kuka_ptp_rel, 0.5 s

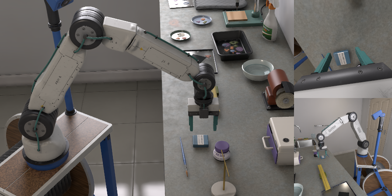R joints -31 27 97 1 56 90, 753 291 46, -1 1 -100, 86 51 0, 76. Camera 1408 -983 1209, -47 66 -58, 84 55 -5

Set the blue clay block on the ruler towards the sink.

PTP_REL {A1 1.01, A2 -0.08, A3 0.89, A4 -0.59, A5 -0.66, A6 -0.49}
